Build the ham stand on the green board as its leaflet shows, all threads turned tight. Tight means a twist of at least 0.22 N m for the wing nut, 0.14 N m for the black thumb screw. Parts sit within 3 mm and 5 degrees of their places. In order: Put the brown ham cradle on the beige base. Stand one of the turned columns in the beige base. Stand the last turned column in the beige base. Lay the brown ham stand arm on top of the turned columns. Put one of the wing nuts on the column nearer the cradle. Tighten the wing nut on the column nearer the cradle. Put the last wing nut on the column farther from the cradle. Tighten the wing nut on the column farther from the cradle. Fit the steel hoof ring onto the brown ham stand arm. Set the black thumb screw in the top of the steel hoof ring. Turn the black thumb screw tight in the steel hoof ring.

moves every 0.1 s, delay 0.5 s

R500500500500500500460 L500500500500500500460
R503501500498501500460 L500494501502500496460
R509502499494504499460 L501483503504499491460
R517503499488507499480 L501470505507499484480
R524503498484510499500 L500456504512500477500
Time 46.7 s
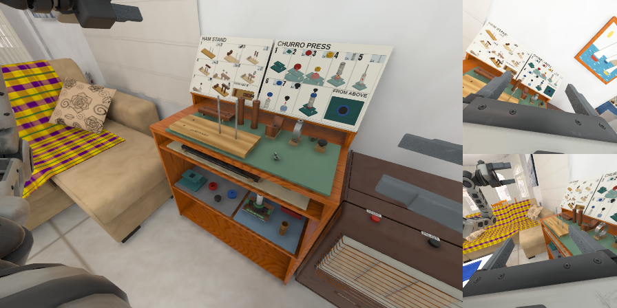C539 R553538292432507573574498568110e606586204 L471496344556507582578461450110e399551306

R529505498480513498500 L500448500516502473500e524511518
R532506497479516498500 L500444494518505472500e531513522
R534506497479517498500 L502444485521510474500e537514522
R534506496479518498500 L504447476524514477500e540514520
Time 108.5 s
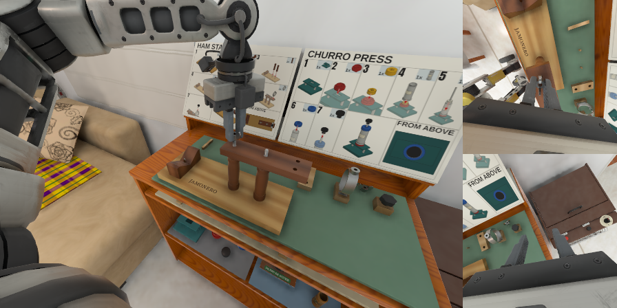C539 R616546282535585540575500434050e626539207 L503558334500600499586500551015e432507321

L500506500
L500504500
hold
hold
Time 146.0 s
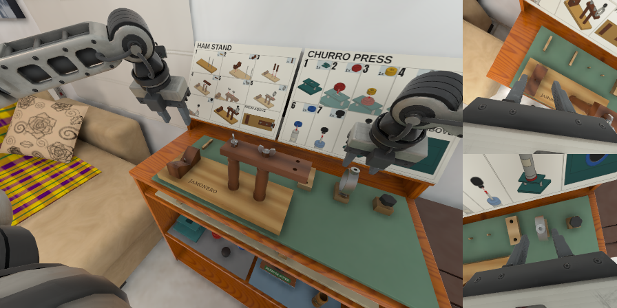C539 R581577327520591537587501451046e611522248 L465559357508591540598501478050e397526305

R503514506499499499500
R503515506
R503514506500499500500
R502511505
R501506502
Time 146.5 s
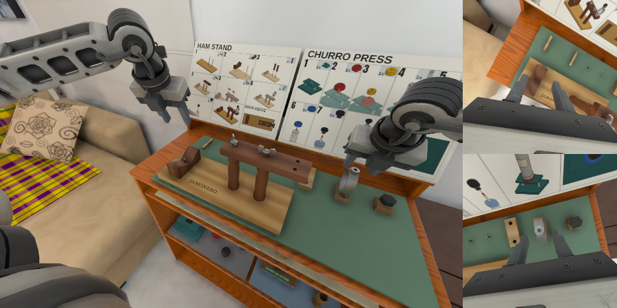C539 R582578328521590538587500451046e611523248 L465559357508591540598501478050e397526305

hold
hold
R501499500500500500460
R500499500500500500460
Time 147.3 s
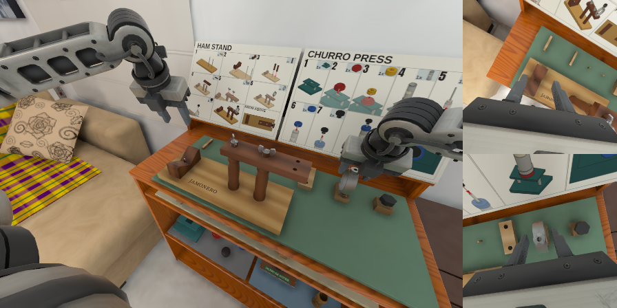C539 R583585331521590537588500452046e610527250 L465559357508591540598501478050e397525305

R499482500
R497471499e498483498
R494463498
R490456497
R486453496
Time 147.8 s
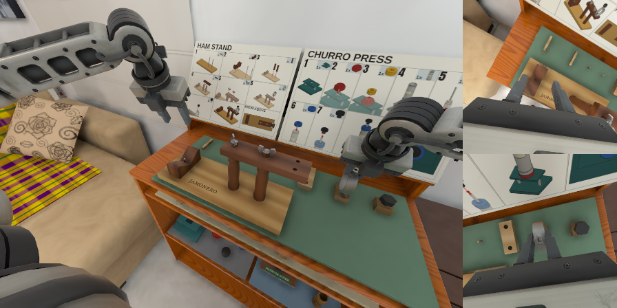C539 R583585331521590537588500452021e610527250 L465559357508591540598501478050e397526305

R484452496
R484452495
R485451495
R484452495501501500500
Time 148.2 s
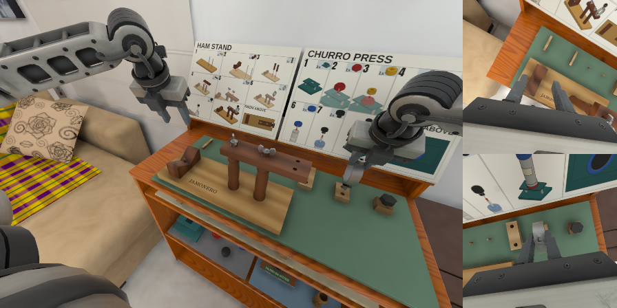C539 R582574330521590537588500452021e610520249 L465559357508591540598501478050e397525305

R480454494
R475457493
R468465490
R461475488e478479505
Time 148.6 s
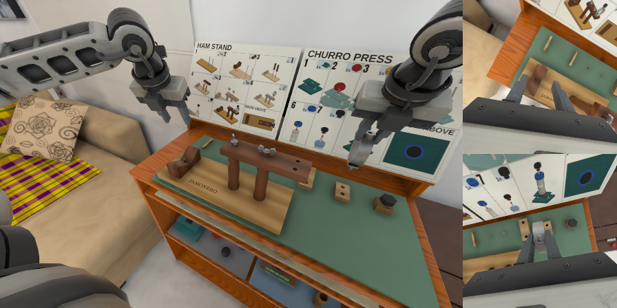C539 R575553329521590537588500452021e606511250 L465559357508591540598501478050e397525305

R456485486
R453494485
R454504486
R458512487
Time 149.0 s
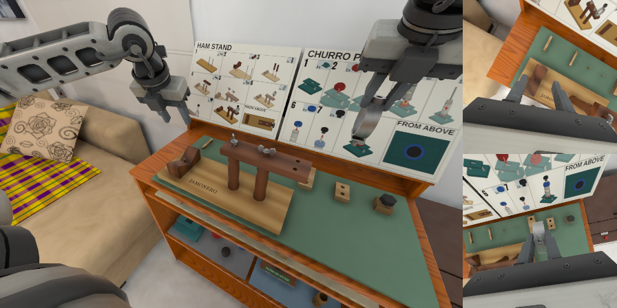C539 R567533326521590538587500452021e599501251 L465559357508591540598501478050e397525305

R473525492
R489534496
R499531499
R501521500
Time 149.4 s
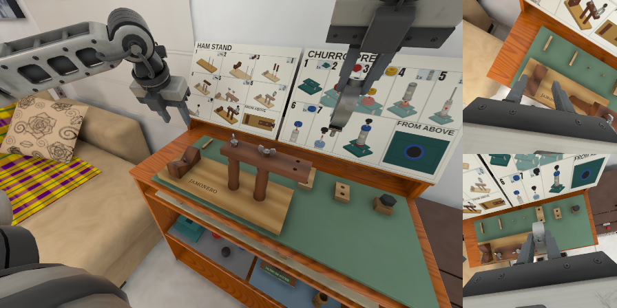C539 R545526320521590538587500451021e587493255 L465559357508591540598501478050e397525305

R500510500
R500503500
hold
hold
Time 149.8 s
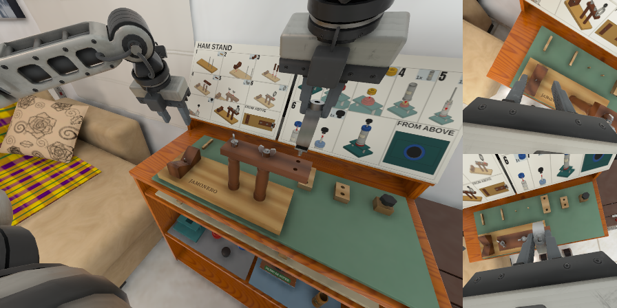C539 R536536317521590538587500451021e585495258 L465559357508591540598501478050e397525305

hold
R500501500499501500500
R500502500
R500504500499500499500
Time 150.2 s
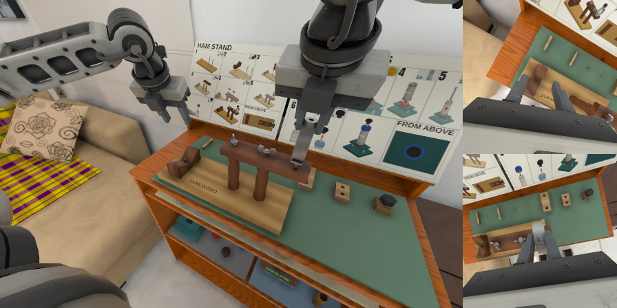C539 R536541317521590538587500451021e586497259 L465559357508591540598501478050e397525305

R500505500
R500506500
R500505500
R500505500
R500505500
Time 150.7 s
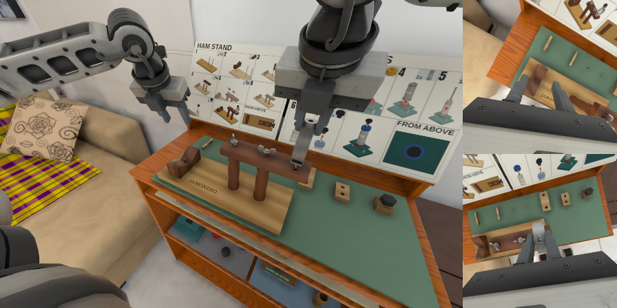C539 R536542317521591537587500451021e586498259 L465559357508591540598501478050e397525305

R500505500
R500505500
hold
R500502500
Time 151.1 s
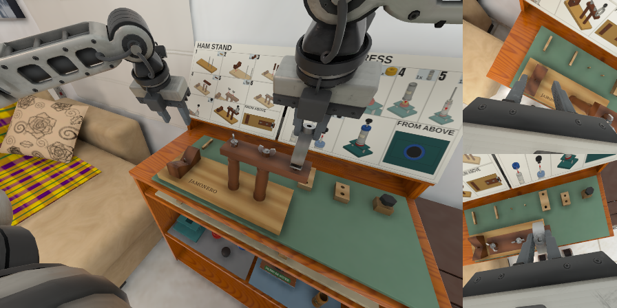C539 R536545317522591536587499451021e586499260 L465559357508591540598501478050e397525305

hold
hold
R500500500
hold
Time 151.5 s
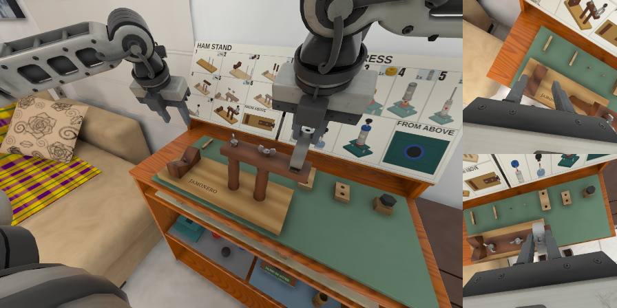C539 R536547317522590537587499451021e586499261 L465559357508591540598501478050e397526305

hold
hold
R500500500500500500527
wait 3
R500499500
R499493498
R498485496
R498476495
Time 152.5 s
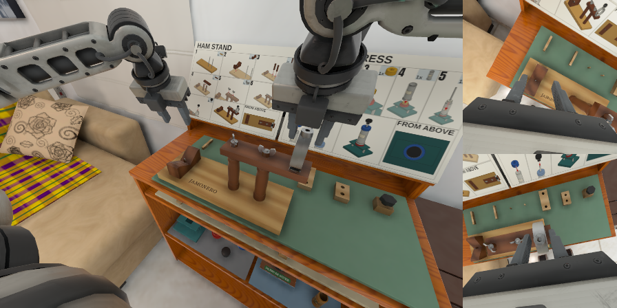C539 R536547317522590537587499451049e586499261 L465559357508591540598501478050e397525305

R501470496499498500500
R513469503496494499500
R527472509493490499500
R537485510491486499500
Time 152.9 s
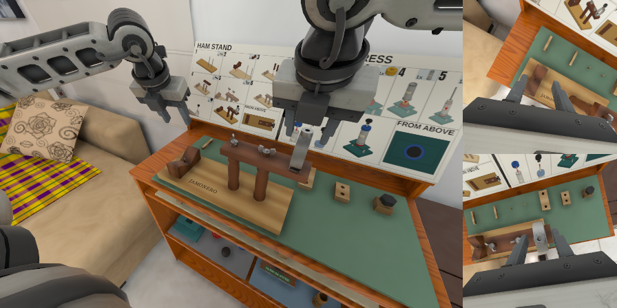C539 R535544316522590537587499451048e586498260 L465559357508591540598501478050e397525305

R542501509491484498500
R540519505491484498500
R536532502492485499500
R534538500493485499500
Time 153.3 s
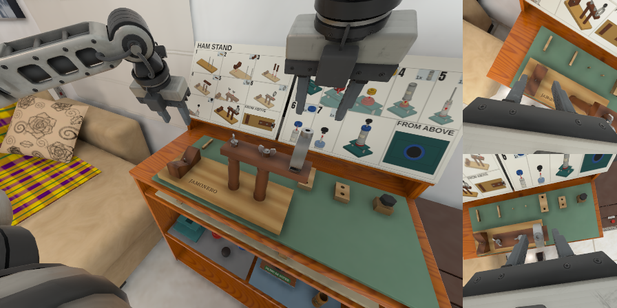C539 R541531317520592533591495459048e587495257 L465559357508591540598501478050e397525305

R534538499493486499500
R533538499493486500500
R533538500493486500500
R533538500493485500500
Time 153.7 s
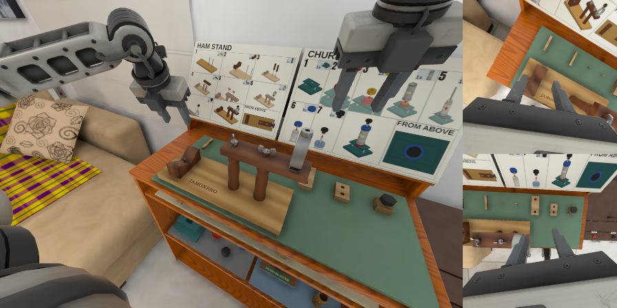C539 R556535319515596525597490479048e594500255 L465559357508591540598501478050e397525305

R534537500494485501500
R534537499494486501500
R534537499494486501500
R533537500494485502500
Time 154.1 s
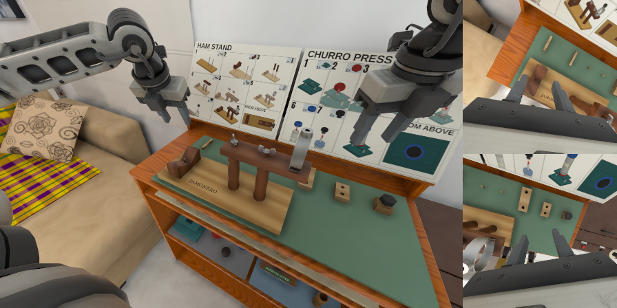C539 R572554319510598517599489505048e606513251 L465559357508591540598501478050e397525305

R532537500494485502500
R531534499495486502500
R527530499496488502500
R521523500497491501500
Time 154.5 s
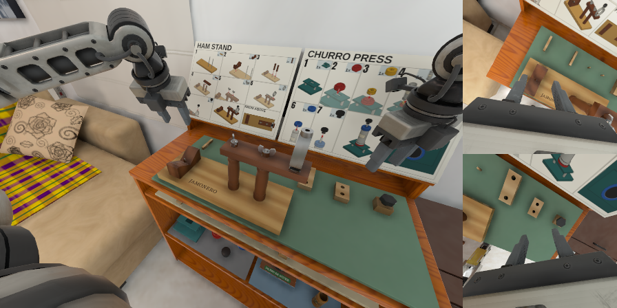C539 R585568318506599510597491524048e611521248 L465559357508591540598501478050e397525305

R514515500498494501500
R506507500499497500500
R502502500500499500500
hold
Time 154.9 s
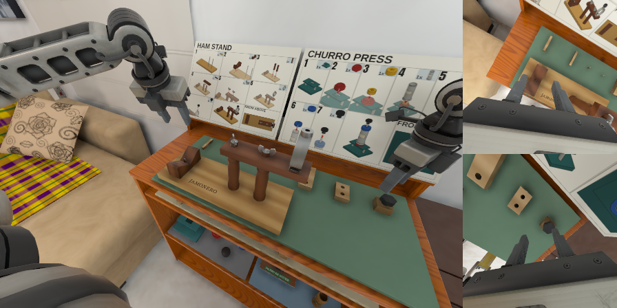C539 R599584318501600502589498545048e613529246 L465559357508591540598501478050e397525305

hold
R499509501
R499518501
R499521500
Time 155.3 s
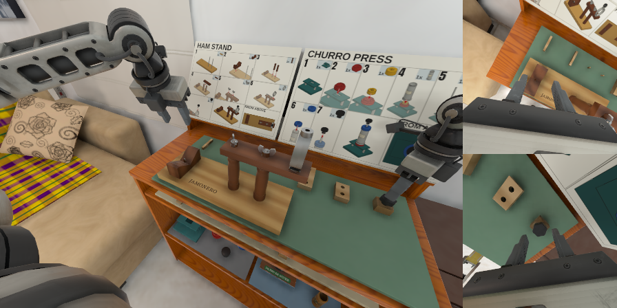C539 R604590318500600500586500552048e613533246 L465559357508591540598501478050e397525305

R500518500
R500511499
R500504500
hold
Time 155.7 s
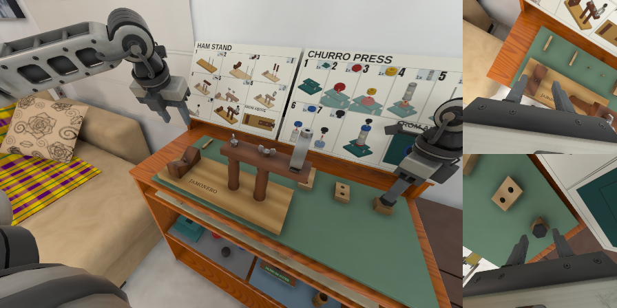C539 R604592318500600500586500552048e613534247 L465559357508591540598501478050e397525305

hold
R500499500500500500460
R500499500500500500460
R500500500500500500463
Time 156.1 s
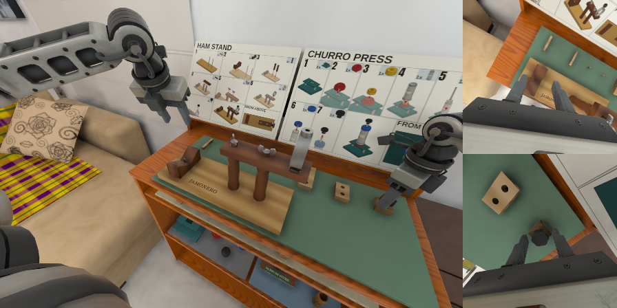C539 R604599318500600500586500552048e613537247 L465559357508591540598501478050e397525305

R500500500
R500495500
R500487500e500490500 Le500500500
R500476500500498500500
R499467500500494500500
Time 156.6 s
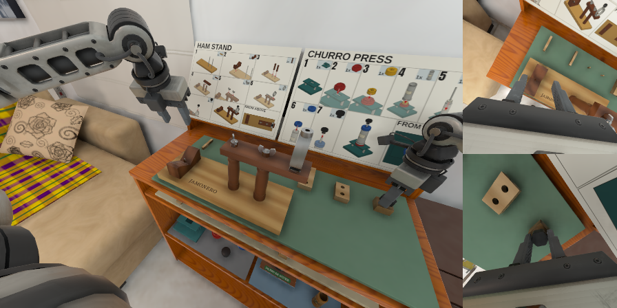C539 R604598318500600500586500552030e613537247 L465559357508591540598501478050e397525305

R497459500500487500500
R496453500500478500500
R495449500500473500500
R495448499500472500500
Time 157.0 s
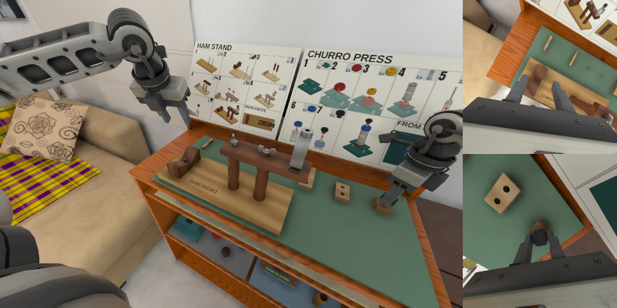C539 R604596318500600500586500552030e613535247 L465559357508591540598501478050e397525305

R496448500500472500500
R495449500499471500500
R495449500499471500500
R495449500500472500500e485468504
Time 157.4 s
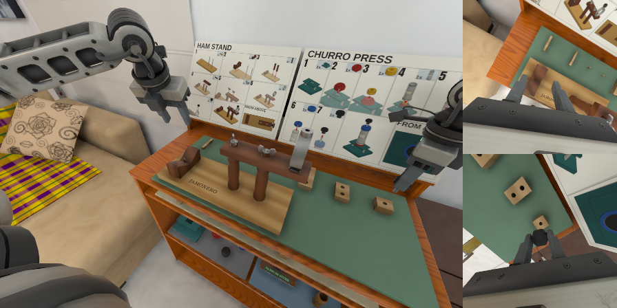C539 R603579318500600500574500568030e613528247 L465559357508591540598501478050e397525305

R495449500500472500500e480461502
R494450500500471500500e477464503
R491454500500471500500e476469504
R486459499500472500500e476473504
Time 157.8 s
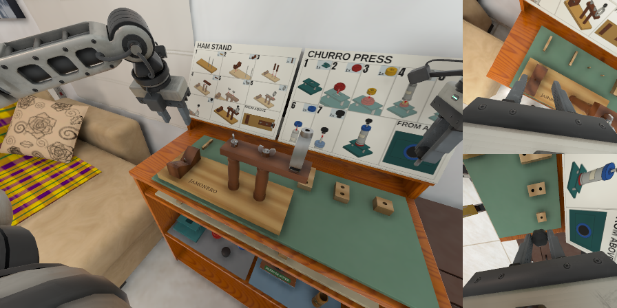C539 R601553318500600500534500594030e608516249 L465559357508591540598501478050e397525305

R480464499500472500500e475477503
R475471499501471500500e479481503
R469478499500471500500e481486502
R463485498500472500500e483487501
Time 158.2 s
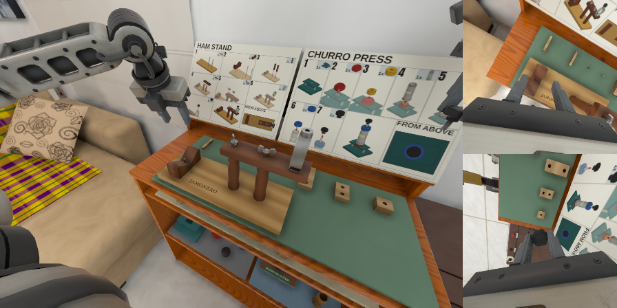C539 R599534318500600500497500600030e602503250 L465559357508591540598501478050e397526305

R457490498500472500500e486489500
R452495498500472500500e486489500
R449499498500472500500e484491502
R449500498500472500500e484494504
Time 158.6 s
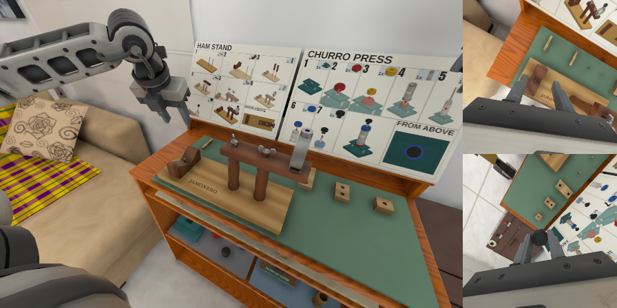C539 R591518318500600500456500590030e591493252 L465559357508591540598501478050e397525305

R449501498500471501500e483497507
R450503498500472501500
R455511498500472500500
R463522498500472500500
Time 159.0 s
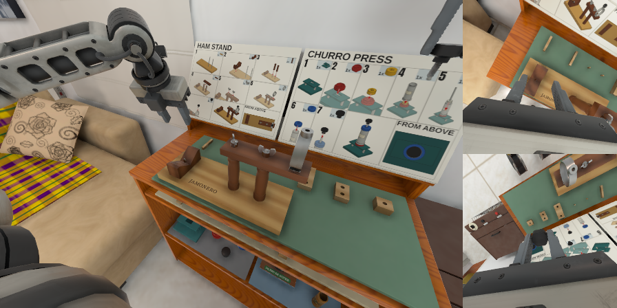C539 R569513317500600500419500559030e583487252 L465559357508591540598501478050e397526305

R472531499500473501500
R480537500500475501500
R487535500500481500500
R493526499500490500500
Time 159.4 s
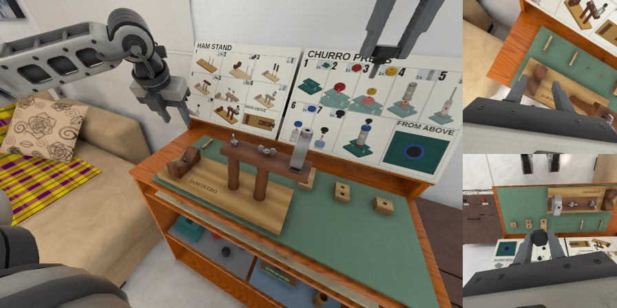C539 R550513316500600500403500525030e577486255 L465559357508591540598501478050e397525305

R498515500e504503501
R500506500
R500501500500500500500
hold
